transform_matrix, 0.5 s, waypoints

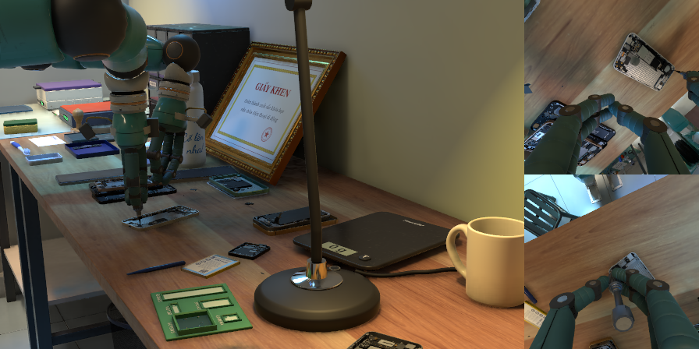R 496 -110 60, 0 0 -100, 33 94 0, 4, tips 0 -11 145, 12 8 146, -12 12 145. L 581 20 57, -28 -12 -95, -70 -65 29, 0, tips 0 4 145, 12 -4 146, -12 -5 146. Base. Camera 172 -1256 391, 43 87 -25, 90 -45 -2
right matrix: -0.944 0.329 0.005 0.496 0.329 0.944 -0.003 -0.110 -0.006 -0.002 -1.000 0.060; gripper: 0.004; thumb: 0.000 -0.011 0.145; index: 0.012 0.008 0.146; middle: -0.012 0.012 0.145
left matrix: 0.659 -0.698 -0.283 0.581 -0.746 -0.654 -0.124 0.020 -0.099 0.292 -0.951 0.057; gripper: 0.000; thumb: 0.000 0.004 0.145; index: 0.012 -0.004 0.146; middle: -0.012 -0.005 0.146
base: 0.000 0.000 0.000

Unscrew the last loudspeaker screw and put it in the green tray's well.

right matrix: -0.944 0.329 0.004 0.495 0.329 0.944 -0.004 -0.111 -0.005 -0.002 -1.000 0.059; gripper: 0.000; thumb: 0.000 0.009 0.134; index: 0.012 -0.002 0.142; middle: -0.012 -0.009 0.136
left matrix: 0.658 -0.697 -0.283 0.581 -0.746 -0.654 -0.123 0.019 -0.099 0.292 -0.951 0.057; thumb: 0.000 0.003 0.144; index: 0.012 -0.003 0.146; middle: -0.012 -0.004 0.145
base: 0.001 0.000 0.000
